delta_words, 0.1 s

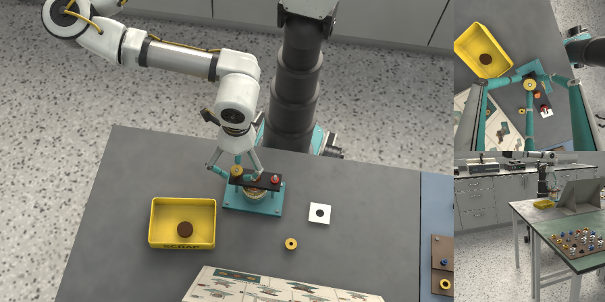R 12 1153 590, 1 100 0, 92 0 40, 40, tips 0 -26 199, 22 13 199, -23 13 200. Base. Camera 2065, -1 87 49, 100 1 0

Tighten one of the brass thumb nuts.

R right 1 ccw 42 close 1t500500500i499500500m500500500 B500500500
